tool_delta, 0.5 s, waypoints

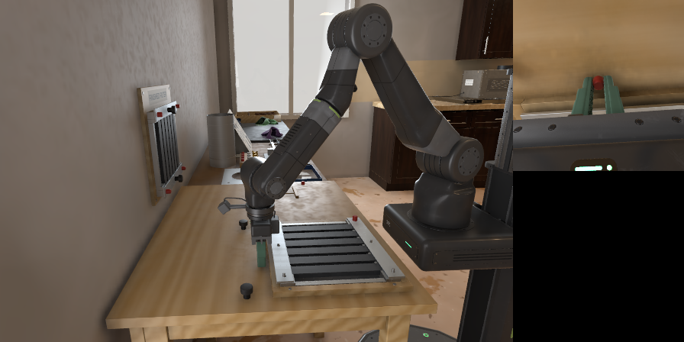R 0 448 717, 0 100 0, -4 0 100, 14. Base. Camera 464, -1 29 96, 100 3 0

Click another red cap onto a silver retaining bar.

R496494459500500500486 B500500500
